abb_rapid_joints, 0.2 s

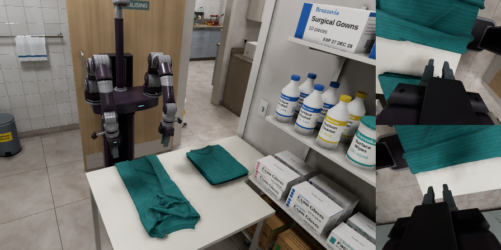R joints 3 34 22 96 9 29 -100, 460 -192 970, -1 7 -100, 100 0 -1, 24. L joints -10 23 44 77 7 35 -86, 462 101 971, 0 -7 -100, -100 0 0, 24. Torso joints 799. Base. Camera 1596 -488 1815, -73 48 -48, 49 86 10
T_ROB_R: MoveAbsJ [2.7,34.0,21.7,95.7,8.5,29.4,-100.1], vmax, fine, tool0;
T_ROB_R: g_MoveTo 24.0;
T_ROB_L: MoveAbsJ [-10.2,23.5,44.1,77.2,7.0,34.9,-85.8], vmax, fine, tool0;
T_ROB_L: g_MoveTo 24.2;
Set_torso [798.7];
Set_base [0.0,0.0,0.0];

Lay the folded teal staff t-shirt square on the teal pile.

T_ROB_R: MoveAbsJ [2.7,34.3,21.6,95.4,8.5,29.6,-100.0], vmax, fine, tool0;
T_ROB_L: MoveAbsJ [-10.1,23.8,44.0,76.9,7.0,35.0,-85.7], vmax, fine, tool0;
Set_base [2.8,0.0,0.0];
